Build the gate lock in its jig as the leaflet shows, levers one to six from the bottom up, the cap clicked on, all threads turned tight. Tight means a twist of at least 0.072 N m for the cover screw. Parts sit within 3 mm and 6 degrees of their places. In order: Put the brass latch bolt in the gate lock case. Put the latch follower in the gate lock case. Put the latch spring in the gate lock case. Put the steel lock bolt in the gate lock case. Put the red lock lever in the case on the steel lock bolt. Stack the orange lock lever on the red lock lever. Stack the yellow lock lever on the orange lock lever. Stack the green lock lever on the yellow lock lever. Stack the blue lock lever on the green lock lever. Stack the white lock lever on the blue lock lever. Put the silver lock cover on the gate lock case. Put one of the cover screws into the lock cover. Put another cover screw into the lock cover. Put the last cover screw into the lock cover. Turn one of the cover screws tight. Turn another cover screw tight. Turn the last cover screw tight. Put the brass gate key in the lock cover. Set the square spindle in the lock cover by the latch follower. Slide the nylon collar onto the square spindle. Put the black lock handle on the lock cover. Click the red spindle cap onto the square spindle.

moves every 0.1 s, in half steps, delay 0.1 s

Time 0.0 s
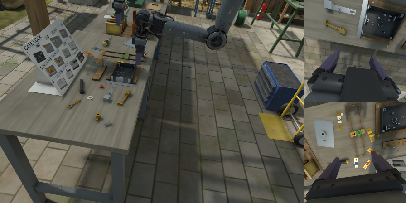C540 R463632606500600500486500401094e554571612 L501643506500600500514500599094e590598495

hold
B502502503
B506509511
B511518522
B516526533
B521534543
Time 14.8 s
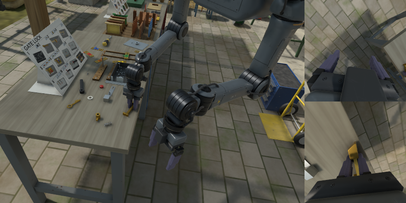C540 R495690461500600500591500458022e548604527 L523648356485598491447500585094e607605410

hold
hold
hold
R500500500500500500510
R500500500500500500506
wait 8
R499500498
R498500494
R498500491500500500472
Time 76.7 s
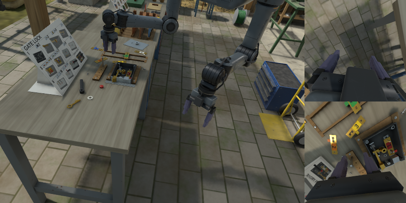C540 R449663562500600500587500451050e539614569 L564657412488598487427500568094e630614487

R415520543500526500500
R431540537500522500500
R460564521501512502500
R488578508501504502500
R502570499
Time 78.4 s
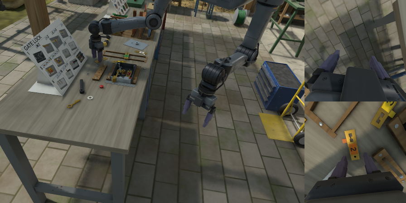C540 R429686573500600500575500433050e517610572 L564657412488598487427500568094e630614487

R500516500
R500506500
R500502500500500500460
R502502499500500500460
R502502499500500500460
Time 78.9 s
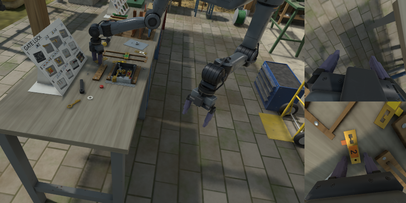C540 R429690573500600500575500433050e515610572 L564657412488598487427500568094e630614487

R500502500500500500460
R498502501500500500467
hold
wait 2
R500482500
R500458500
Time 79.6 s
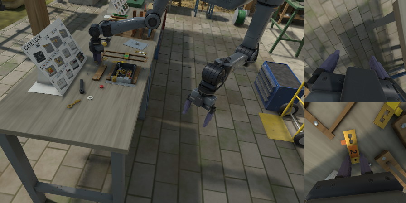C540 R429690573500600500575500433028e515610572 L564657412488598487427500568094e630614487

R498430501
R502412499500502500500
R512406495500514500500
R524414487500530500500
R538446480500550497500
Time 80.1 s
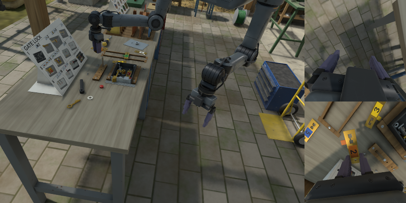C540 R430668572499600500569501428028e520611571 L564657412488598487427500568094e630614487

R550478475500564497500
R556494472500570500500
R556500472500570500500
R553502472500570500500
R553500472500570500500
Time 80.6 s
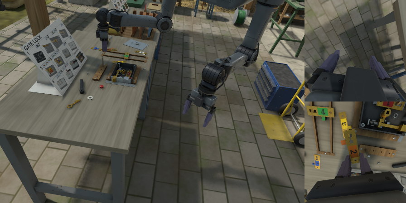C540 R444663565500600500514500401028e532613573 L564657412488598487427500568094e630614487

R556500472499570498500
R554500474499570498500
R553500472500570500500
R554500474500570500500
R554500474500570500500
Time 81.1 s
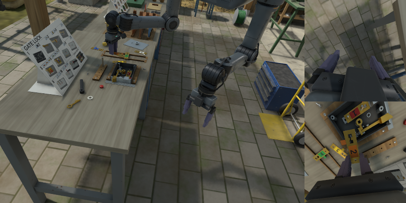C540 R459663557500600500449500414028e543613580 L564657412488598487427500568094e630614487

R553500472499570498500
R553500472499570498500
R554500474500570500500
R554500474500570500500
R554504474500570500500e495490537
